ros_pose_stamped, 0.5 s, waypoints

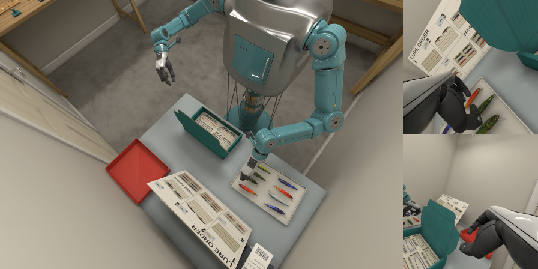R 420 -239 260, 17 59 -79, 85 31 42, 13, tips 15 26 125, 15 67 126, 6 43 75. L 484 298 66, -1 15 -99, -100 -6 0, 12, tips 17 -28 106, 17 -67 108, 6 -43 74. Base. Camera 719 345 1005, -23 -34 -91, -67 73 -11
right_pose: {position: {x: 0.4204, y: -0.2390, z: 0.2597}, orientation: {x: -0.494, y: -0.806, z: -0.315, w: 0.088}}
right_gripper: {position: 0.0135}
right_thumb: {thumb_x: 0.0150, thumb_y: 0.0265, thumb_z: 0.1246}
right_index: {index_x: 0.0152, index_y: 0.0665, index_z: 0.1257}
right_middle: {middle_x: 0.0063, middle_y: 0.0434, middle_z: 0.0745}
left_pose: {position: {x: 0.4840, y: 0.2982, z: 0.0658}, orientation: {x: -0.726, y: 0.683, z: 0.057, w: 0.051}}
left_gripper: {position: 0.0124}
left_thumb: {thumb_x: 0.0170, thumb_y: -0.0275, thumb_z: 0.1062}
left_index: {index_x: 0.0173, index_y: -0.0666, index_z: 0.1079}
left_middle: {middle_x: 0.0062, middle_y: -0.0433, middle_z: 0.0743}
base: {forward: 0.0000, left: 0.0000, turn_left: 0.000}

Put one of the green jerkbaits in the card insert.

right_thumb: {thumb_x: 0.0153, thumb_y: 0.0271, thumb_z: 0.1242}
right_index: {index_x: 0.0155, index_y: 0.0664, index_z: 0.1251}
right_middle: {middle_x: 0.0062, middle_y: 0.0434, middle_z: 0.0750}
left_pose: {position: {x: 0.4897, y: 0.3084, z: 0.0112}, orientation: {x: -0.737, y: 0.672, z: 0.059, w: 0.053}}
left_gripper: {position: 0.0131}
left_thumb: {thumb_x: 0.0170, thumb_y: -0.0290, thumb_z: 0.1062}
left_index: {index_x: 0.0171, index_y: -0.0651, index_z: 0.1079}
left_middle: {middle_x: 0.0062, middle_y: -0.0433, middle_z: 0.0745}
